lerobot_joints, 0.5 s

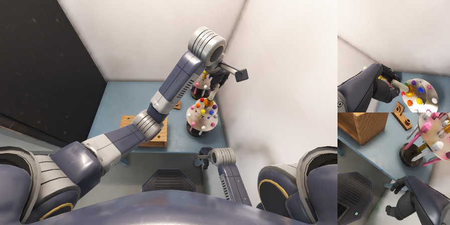R joints -4 -34 1 116 0 -69 4, 213 -191 63, -42 1 -91, 91 0 -42, 41, tips 15 19 124, 24 75 126, 7 74 125, -10 40 66, -22 39 60. L joints -34 58 -15 80 15 -98 5, 454 -191 406, 1 -1 -100, -65 76 -1, 12, tips 16 -34 124, 24 -64 125, 6 -58 124, -10 -43 56, -22 -42 51. Torso joints 700. Base. Head 0 59. Camera 100 -2 786, 52 0 -86, 0 -100 0
{"right_j1.pos": -4.1, "right_j2.pos": -34.1, "right_j3.pos": 1.1, "right_j4.pos": 115.7, "right_j5.pos": 0.1, "right_j6.pos": -69.4, "right_j7.pos": 3.6, "right_grip.pos": 42, "right_thumb_x.pos": 15.1, "right_thumb_y.pos": 18.9, "right_thumb_z.pos": 124.4, "right_index_x.pos": 24.3, "right_index_y.pos": 74.6, "right_index_z.pos": 125.7, "right_middle_x.pos": 6.6, "right_middle_y.pos": 74.2, "right_middle_z.pos": 125.4, "right_ring_x.pos": -9.9, "right_ring_y.pos": 40.1, "right_ring_z.pos": 65.9, "right_little_x.pos": -21.5, "right_little_y.pos": 38.8, "right_little_z.pos": 59.7, "left_j1.pos": -34.5, "left_j2.pos": 58.0, "left_j3.pos": -15.2, "left_j4.pos": 80.0, "left_j5.pos": 14.7, "left_j6.pos": -97.8, "left_j7.pos": 4.7, "left_grip.pos": 13, "left_thumb_x.pos": 16.0, "left_thumb_y.pos": -33.6, "left_thumb_z.pos": 124.0, "left_index_x.pos": 23.8, "left_index_y.pos": -63.6, "left_index_z.pos": 125.4, "left_middle_x.pos": 6.3, "left_middle_y.pos": -58.0, "left_middle_z.pos": 124.5, "left_ring_x.pos": -9.8, "left_ring_y.pos": -43.2, "left_ring_z.pos": 55.6, "left_little_x.pos": -22.1, "left_little_y.pos": -41.7, "left_little_z.pos": 50.6, "t1.pos": 700.1, "forward.pos": 0.0, "left.pos": 0.0, "turn_left.pos": 0.0, "pan.pos": 0.0, "tilt.pos": 58.9}

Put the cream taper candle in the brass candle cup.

{"right_j1.pos": -4.1, "right_j2.pos": -34.0, "right_j3.pos": 1.1, "right_j4.pos": 115.6, "right_j5.pos": 0.2, "right_j6.pos": -69.4, "right_j7.pos": 3.5, "right_grip.pos": 42, "right_thumb_x.pos": 15.2, "right_thumb_y.pos": 18.4, "right_thumb_z.pos": 124.4, "right_index_x.pos": 24.2, "right_index_y.pos": 74.6, "right_index_z.pos": 125.7, "right_middle_x.pos": 6.6, "right_middle_y.pos": 74.0, "right_middle_z.pos": 125.3, "right_ring_x.pos": -9.9, "right_ring_y.pos": 40.1, "right_ring_z.pos": 65.4, "right_little_x.pos": -20.9, "right_little_y.pos": 38.9, "right_little_z.pos": 59.1, "left_j1.pos": -34.1, "left_j2.pos": 55.9, "left_j3.pos": -15.5, "left_j4.pos": 80.9, "left_j5.pos": 14.4, "left_j6.pos": -96.1, "left_j7.pos": 4.3, "left_grip.pos": 0, "left_thumb_x.pos": 17.9, "left_thumb_y.pos": -44.9, "left_thumb_z.pos": 120.8, "left_index_x.pos": 22.5, "left_index_y.pos": -54.0, "left_index_z.pos": 122.4, "left_middle_x.pos": 6.3, "left_middle_y.pos": -56.3, "left_middle_z.pos": 123.9, "left_ring_x.pos": -10.0, "left_ring_y.pos": -42.5, "left_ring_z.pos": 55.8, "left_little_x.pos": -21.7, "left_little_y.pos": -41.8, "left_little_z.pos": 50.6, "t1.pos": 700.1, "forward.pos": 0.0, "left.pos": 0.0, "turn_left.pos": 0.0, "pan.pos": 0.0, "tilt.pos": 58.9}
